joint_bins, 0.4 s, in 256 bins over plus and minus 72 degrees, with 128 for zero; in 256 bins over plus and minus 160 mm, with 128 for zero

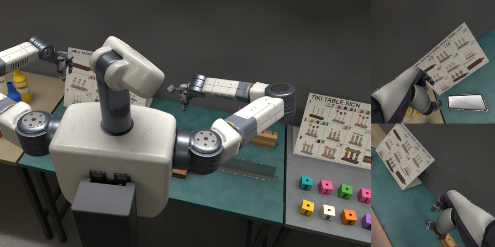R joints 91 47 -110 108 50 -46 65, 575 -147 254, 1 5 -100, 96 29 3, 13, tips 15 27 124, 15 67 126, 7 44 74, -10 40 66, -22 39 59. L joints 90 65 -96 93 75 -48 25, 622 361 314, 0 0 -100, -99 17 0, 27, tips 15 -18 124, 15 -76 126, 7 -44 74, -10 -40 66, -21 -39 59. Torso joints 870. Base. Camera -561 -174 1281, 71 1 -71, 8 -99 7

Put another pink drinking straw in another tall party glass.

132 140 123 114 150 143 94 36 128 128 128 128 128 128 128 128 128 128 128 128 128 128 128 127 128 128 128 128 128 128 71 128 128 128 128 128 128 128 128 128 128 128 128 128 128 128 130 128 128 128
